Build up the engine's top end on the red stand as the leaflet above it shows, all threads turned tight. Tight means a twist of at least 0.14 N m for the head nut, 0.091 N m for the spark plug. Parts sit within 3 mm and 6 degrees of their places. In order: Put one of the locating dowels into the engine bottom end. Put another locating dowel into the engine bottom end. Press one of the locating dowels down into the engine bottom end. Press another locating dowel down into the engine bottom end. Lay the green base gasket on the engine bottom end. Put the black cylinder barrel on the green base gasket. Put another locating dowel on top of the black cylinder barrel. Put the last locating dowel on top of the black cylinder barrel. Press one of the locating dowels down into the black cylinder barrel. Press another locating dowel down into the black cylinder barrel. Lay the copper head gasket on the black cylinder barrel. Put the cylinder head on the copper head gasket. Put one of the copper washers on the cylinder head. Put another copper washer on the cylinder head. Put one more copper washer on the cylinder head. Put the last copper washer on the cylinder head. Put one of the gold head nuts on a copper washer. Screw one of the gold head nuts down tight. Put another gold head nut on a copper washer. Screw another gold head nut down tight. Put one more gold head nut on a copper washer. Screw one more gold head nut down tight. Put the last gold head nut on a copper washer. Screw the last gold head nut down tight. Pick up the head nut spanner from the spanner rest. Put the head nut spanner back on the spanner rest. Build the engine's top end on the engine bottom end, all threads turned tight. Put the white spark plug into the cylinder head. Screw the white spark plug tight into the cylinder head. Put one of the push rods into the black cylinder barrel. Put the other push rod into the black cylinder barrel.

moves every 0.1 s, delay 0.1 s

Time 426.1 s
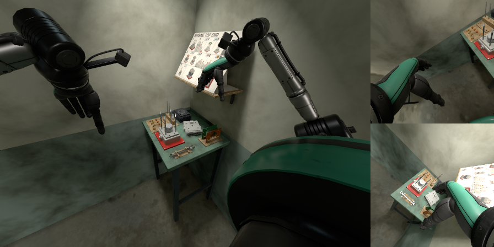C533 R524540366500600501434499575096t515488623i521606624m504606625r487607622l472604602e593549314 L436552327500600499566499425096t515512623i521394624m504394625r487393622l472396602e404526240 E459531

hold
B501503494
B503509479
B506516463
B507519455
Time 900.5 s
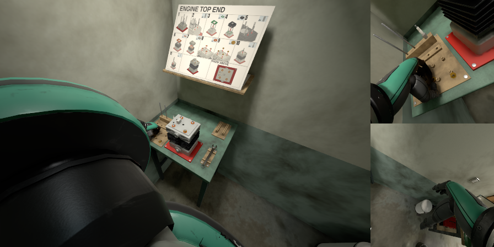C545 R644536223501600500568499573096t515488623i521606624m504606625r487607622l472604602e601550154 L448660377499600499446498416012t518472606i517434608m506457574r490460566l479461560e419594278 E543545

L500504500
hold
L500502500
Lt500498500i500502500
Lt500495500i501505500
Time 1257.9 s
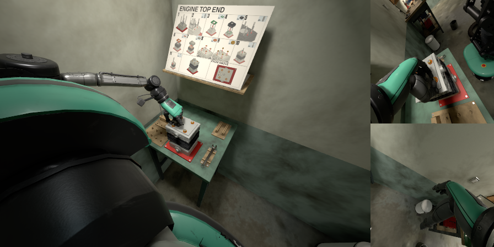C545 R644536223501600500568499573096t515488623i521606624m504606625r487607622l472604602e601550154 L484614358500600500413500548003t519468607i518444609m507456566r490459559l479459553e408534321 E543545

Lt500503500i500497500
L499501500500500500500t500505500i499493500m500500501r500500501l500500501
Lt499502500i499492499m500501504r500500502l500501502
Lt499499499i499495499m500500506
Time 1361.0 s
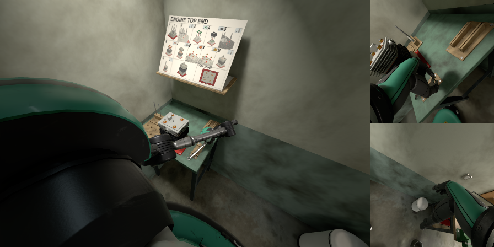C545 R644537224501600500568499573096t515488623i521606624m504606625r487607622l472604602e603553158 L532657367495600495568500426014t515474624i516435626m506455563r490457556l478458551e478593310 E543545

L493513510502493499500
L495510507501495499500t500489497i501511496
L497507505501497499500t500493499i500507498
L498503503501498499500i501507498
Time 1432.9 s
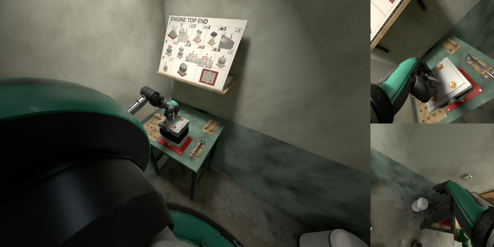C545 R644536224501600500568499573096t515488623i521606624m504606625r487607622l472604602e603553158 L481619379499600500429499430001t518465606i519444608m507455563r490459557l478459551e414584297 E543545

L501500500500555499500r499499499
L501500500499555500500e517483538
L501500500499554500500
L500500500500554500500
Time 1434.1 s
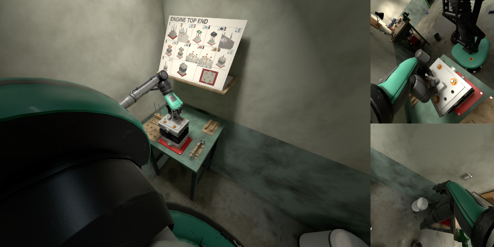C545 R644536224501600500568499573096t515488623i521606624m504606625r487607622l472604602e603553158 L482619379500600499434500575001t518465606i518444608m507455563r490457556l478458551e433570327 E543545

Lt500503500i500499500
Lt500503500i500498499
Lt500505500i499494499m500500502r500500501l500501501
Lt500502500i499493499m500501506r500502503l500502504
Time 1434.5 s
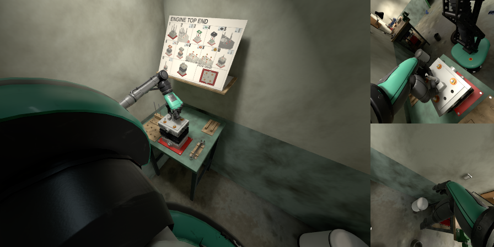C545 R644536224501600500568499573096t515488623i521606624m504606625r487607622l472604602e603553158 L482619379499600499434500575005t518468606i518441608m507455563r490458556l478458551e433570327 E543545

Li499496500m500502507r500501506l500501503
Li500499500m500501507r500501504l501501505
Lm500500505r500500503
Li500501500r500500502l501501504
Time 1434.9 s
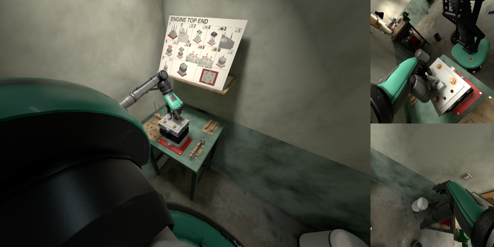C545 R644536224501600500568499573096t515488623i521606624m504606625r487607622l472604602e603553158 L482619379499600499434500575009t518470606i518435607m507457570r490460561l478460555e433570327 E543545

Lm500500502r500500502l500500502
Lr500500502l500500502
Lr500500502
Lr500500502
hold
L500500500500498500500
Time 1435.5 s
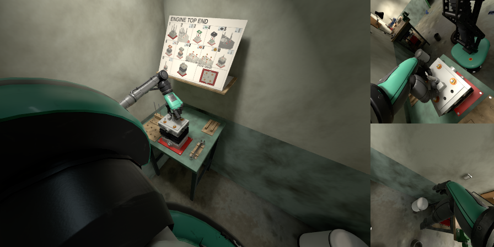C545 R644536224501600500568499573096t515488623i521606624m504606625r487607622l472604602e603553158 L482619379499600499434500575009t518470606i518436608m507457574r490460565l478461560e433570327 E543545

L500500500500490500500
L500500501500478500500
L499500501500464500500
L498500500500453500500
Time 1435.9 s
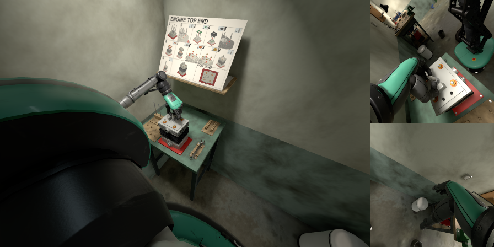C545 R644536224501600500568499573096t515488623i521606624m504606625r487607622l472604602e603553158 L482619379499600499424500565009t518470606i518436608m507457574r490460566l478461560e430571325 E543545

L497499500500447500500e463509464
L498499500500446499500
L498500500501446499500
L499500500501446500500
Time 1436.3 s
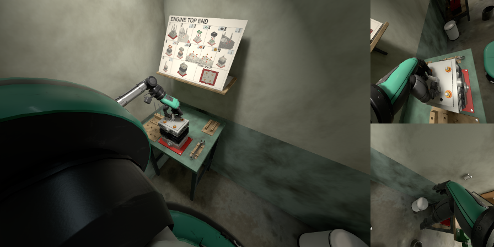C545 R644536224501600500568499573096t515488623i521606624m504606625r487607622l472604602e603553158 L482619379499600499400499500009t518470606i518436608m507457574r490460566l478461560e416574312 E543545

L499500499500446500500e491516468
L499500499500446500500
L499500499500446500500
L500500499500446501500
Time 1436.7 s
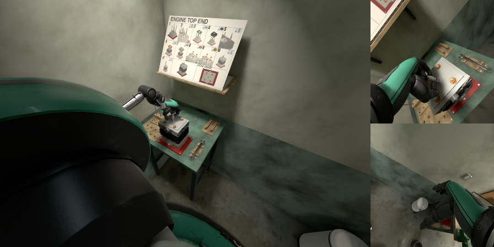C545 R644536224501600500568499573096t515488623i521606624m504606625r487607622l472604602e603553158 L481619379499600499428499431009t518470606i518436608m507457574r490460566l478461560e411580299 E543545

L500500499500445501500e528527495
L501500499500445501500
L501500498500446501500
L501500498500448501500
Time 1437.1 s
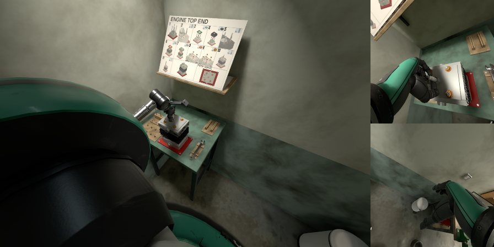C545 R644536224501600500568499573096t515488623i521606624m504606625r487607622l472604602e603553158 L481619379500600500496500400009t518470606i518436608m507457574r490460566l478461560e421590296 E543545

L501500498500456501500
L502500499499467501500t499498500i500502500
L502501499499482501500t499496501i500505501
Li501505500
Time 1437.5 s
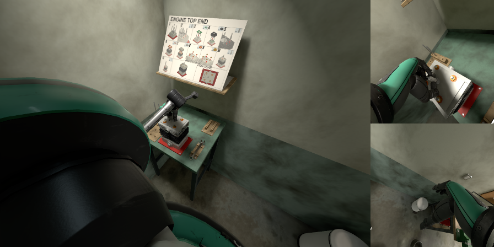C545 R644537224501600500568499573096t515488623i521606624m504606625r487607622l472604602e603553158 L480619378500600500555500416008t518470606i518436608m507457574r490460566l478461560e436597300 E543545

L500500499t500497500i501505500
Lt500498500i501505500
Lt500498500i500505500
Lt500502500i500501500
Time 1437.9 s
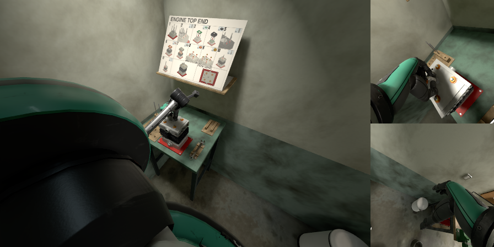C545 R644537224501600500568499573096t515488623i521606624m504606625r487607622l472604602e603553158 L481619378499600500560501420001t517466607i519443608m507457574r490460566l478461560e438597301 E543545

Lt500499498i500502498r500500499l500500499
Lt501496497i501504497m500500497r500500497l501500497
Lt501495497i501506496
L500500500500502500500i501505497m500500497r500500497l501499497
L500500500500510500500t500495498i501507497m500500497r500500497e487496499
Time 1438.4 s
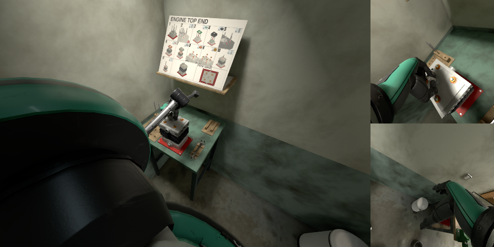C545 R644537224501600500568499573096t515488623i521606624m504606625r487607622l472604602e603553158 L481619378499600500559500419000t518465605i519444607m507457571r490460563l479461557e438597301 E543545

L500499500500522500500m500500497r500500497l500500498
L500500501499536500500m500500497r500500497l500500498
L500500501499547500500m500500497l500500498
L500500501500553499500m500500497r500499497l500499498
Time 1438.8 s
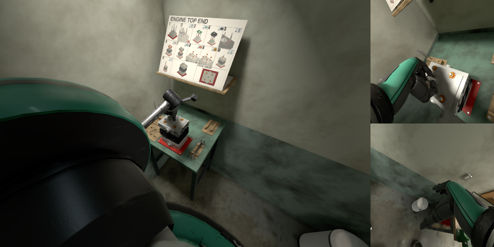C545 R644536224501600500568499573096t515488623i521606624m504606625r487607622l472604602e603553158 L481619378499600499526499403000t518465606i519444608m507457567r490460560l479460554e430594299 E543545

L500500501500554499500
L500500501500554499500m500499498l500499498
L500500501500554499500
L500501501500554499500m500499498r500499499
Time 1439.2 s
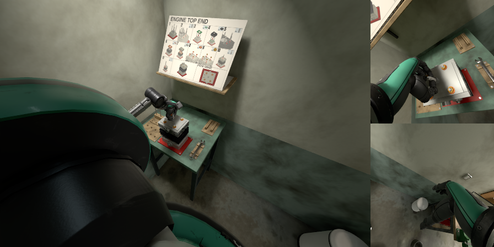C545 R644536224501600500568499573096t515488623i521606624m504606625r487607622l472604602e603553158 L481619379499600499452499412000t518465606i519444608m507456564r490459557l478459552e415585296 E543545

L500501501500554499500
L500500500500554499500e503481528
L501500500500555499500r499499499l500499499
L501501500500555499500
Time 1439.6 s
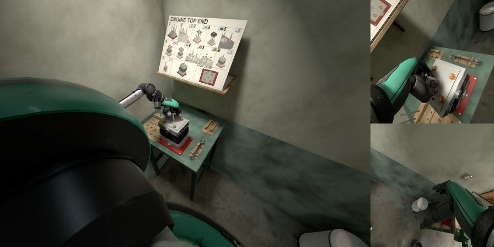C545 R644537224501600500568499573096t515488623i521606624m504606625r487607622l472604602e603553158 L482619379499600499405499470000t518465606i519444608m507455563r490458557l478459551e411575305 E543545

L501500500500554500500
L500500500500554500500
L500500500500553500500
L500500501499544500500
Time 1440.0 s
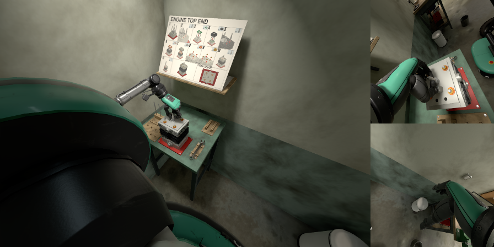C545 R644537224501600500568499573096t515488623i521606624m504606625r487607622l472604602e603553158 L482619379500600500410500545000t518465606i519444608m507455563r490458556l478458551e420570320 E543545

L500500501499532501500
L499499501500518501500
Lt500497499i501505497r500499500
Lt500499500i500502499
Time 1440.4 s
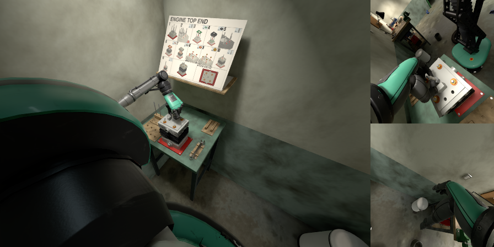C545 R644537224501600500568499573096t515488623i521606624m504606625r487607622l472604602e603553158 L482619379500600499434501575000t518465606i518444608m507455563r490458556l478458551e431569327 E543545

Lt500501500i500500499r500501500
Lt500502500i500499500r500501500
Lt500502500i500499500
Lt500503500i500498500
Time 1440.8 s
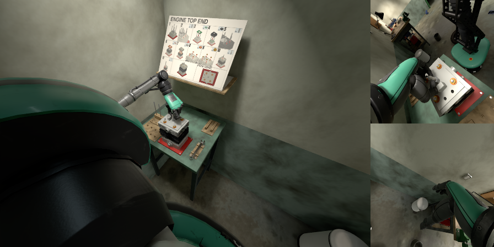C545 R644537224501600500568499573096t515488623i521606624m504606625r487607622l472604602e603553158 L482619379500600499434500575003t518466606i518442609m507455563r490458556l478458551e432569327 E543545

Lt500505501i499494499m500500502r500500501l500501501
Lt500503500i499493499m500501506r500501504l501503503
Li500496499l500501504
Li500499500m499500506r500501507l501502504
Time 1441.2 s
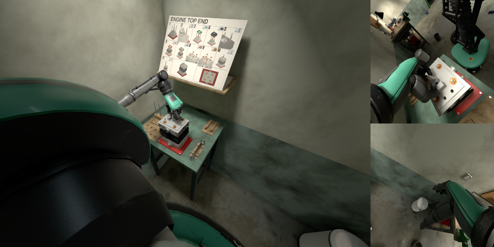C545 R644536224501600500568499573096t515488623i521606624m504606625r487607622l472604602e603553158 L482619379500600499434500575010t518471606i518435608m507456567r490459558l478460553e432569327 E543545

Lm499500506l501501505
Lr500500504
Lr500500502l500500503
Li500501500r500500502
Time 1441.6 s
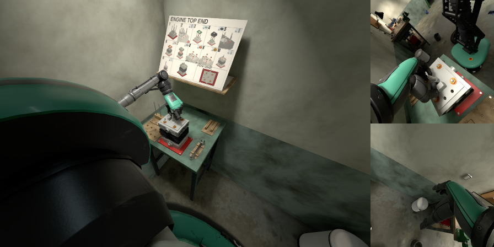C545 R644537224501600500568499573096t515488623i521606624m504606625r487607622l472604602e603553158 L482619379500600499434500575009t518470606i518435608m506457573r490460565l479461558e432569327 E543545

Lm500500501
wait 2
L500500500500493500500
L500500500500484500500
L499501500500474500500
